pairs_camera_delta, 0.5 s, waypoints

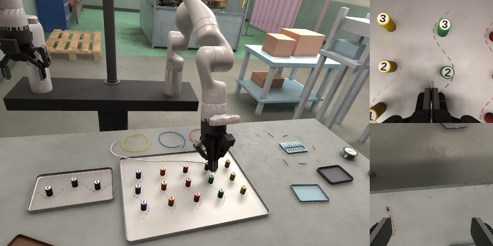R -481 -143 711, -12 83 54, 97 -1 23, 85. L 86 124 724, 1 97 24, -92 10 -37, 1. Camera 529, 12 -83 -54

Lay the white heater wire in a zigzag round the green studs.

R: position x=+0 y=+0 z=+0 | L: position x=-35 y=+15 z=-30 rotation rx=-0.9 ry=+0.2 rz=-0.5 grip=-1
